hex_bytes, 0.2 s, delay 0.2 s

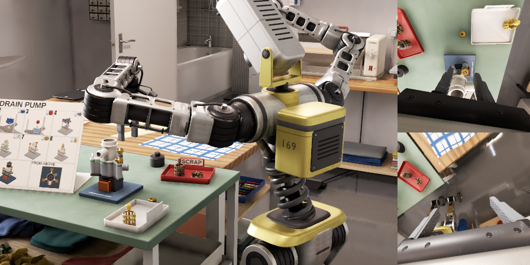R 257 345 2044, 0 100 0, 74 0 68, 110. L -213 494 1703, -3 100 2, -64 0 -76, 44. Base. Camera 704, 0 27 96, 100 0 0

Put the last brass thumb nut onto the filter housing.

80080080080080080000092882897C7F081C303995800800800
